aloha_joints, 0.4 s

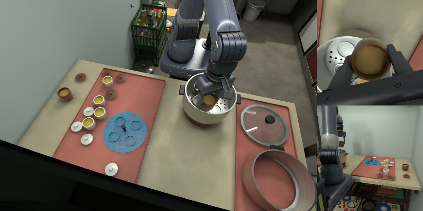R joints -20 22 84 1 69 -15, 475 155 234, 7 4 -100, 58 -82 1, 59. Torso joints 476. Base. Camera 835 60 738, -50 -12 -86, -25 97 1
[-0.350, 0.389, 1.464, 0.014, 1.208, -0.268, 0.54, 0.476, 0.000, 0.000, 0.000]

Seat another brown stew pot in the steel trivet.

[-0.528, 0.379, 1.621, 0.012, 1.064, -0.156, 0.45, 0.476, 0.000, 0.000, 0.000]
